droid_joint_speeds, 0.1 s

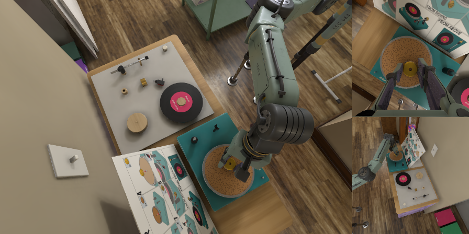R joints 17 107 -87 51 95 -87 -156, 938 128 136, 29 6 -96, 20 -98 0, 35. Torso joints 617. Base. Camera 1047 31 683, -19 -22 -96, -67 75 -4

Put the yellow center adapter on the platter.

[-0.09, -0.06, -0.01, -0.12, -0.05, 0.04, -0.04, 0.74, 0.000, 0.000, 0.000, 0.00]
